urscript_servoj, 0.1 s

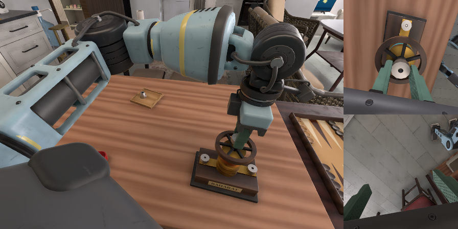R joints 137 34 55 132 63 97 7, 14 -527 1052, 0 0 -100, 0 100 0, 110. L joints 130 27 -90 100 -80 93 7, 489 92 983, 0 0 -100, -92 -40 0, 30. Torso joints 381. Base. Head 40 42. Camera 188 53 1290, 57 47 -67, 64 -77 0
servoj([2.3904, 0.6008, 0.9680, 2.3020, 1.0979, 1.6926, 0.1297]) # right
rq_move(0) # right
servoj([2.2609, 0.4749, -1.5700, 1.7525, -1.3958, 1.6259, 0.1265]) # left
rq_move(185) # left
set_torso([0.381])
set_base([0.000, 0.000, 0.0000])
set_head([0.6921, 0.7340])

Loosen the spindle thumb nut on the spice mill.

servoj([2.3892, 0.6003, 0.9703, 2.3034, 1.0995, 1.6908, 0.1296]) # right
servoj([2.2794, 0.4784, -1.5928, 1.7579, -1.3859, 1.6035, 0.6047]) # left
rq_move(255) # left
set_head([0.6904, 0.7339])
